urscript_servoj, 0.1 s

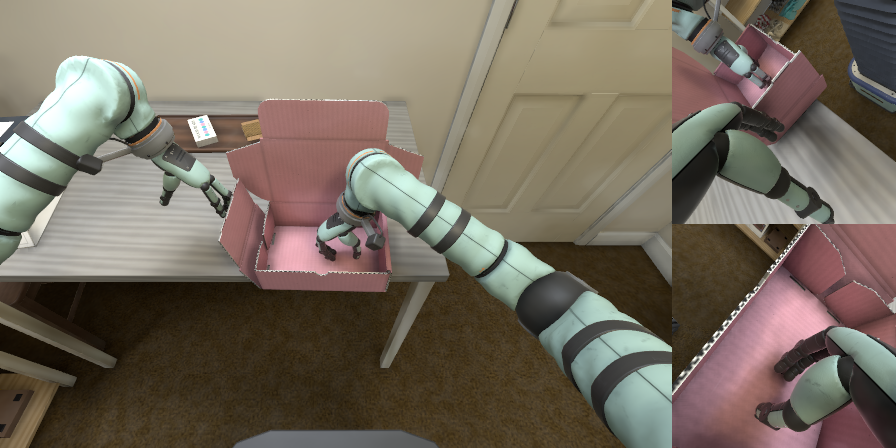R joints 57 21 -42 89 90 -107 14, 476 -15 822, -6 -29 -96, 19 94 -30, 35, tips 13 15 104, 17 63 106, 3 63 105. L joints 57 52 -27 91 128 -121 -12, 509 243 932, 2 26 -97, 6 96 26, 81, tips 17 8 104, 18 -89 104, 3 -88 105. Torso joints 218. Base. Head 0 43. Camera 153 0 1334, 62 0 -79, 0 -100 0
servoj([0.9874, 0.3658, -0.7305, 1.5525, 1.5669, -1.8694, 0.2495]) # right
rq_move(144) # right
set_thumb([0.013, 0.015, 0.104]) # right
set_index([0.017, 0.063, 0.106]) # right
set_middle([0.003, 0.063, 0.105]) # right
servoj([0.9891, 0.9137, -0.4768, 1.5948, 2.2266, -2.1095, -0.2027]) # left
rq_move(0) # left
set_thumb([0.017, 0.008, 0.104]) # left
set_index([0.018, -0.089, 0.104]) # left
set_middle([0.003, -0.088, 0.105]) # left
set_torso([0.218])
set_base([0.000, 0.000, 0.0000])
set_head([-0.0023, 0.7528])

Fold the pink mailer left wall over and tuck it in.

servoj([0.9835, 0.3593, -0.7410, 1.5364, 1.5504, -1.8669, 0.2431]) # right
rq_move(108) # right
set_index([0.018, 0.086, 0.105]) # right
servoj([0.9810, 0.8950, -0.4531, 1.5821, 2.2349, -2.1233, -0.1965]) # left
rq_move(19) # left
set_thumb([0.013, 0.002, 0.104]) # left
set_index([0.017, -0.081, 0.105]) # left
set_middle([0.003, -0.083, 0.105]) # left
set_torso([0.217])
set_base([0.000, 0.000, 0.0001])
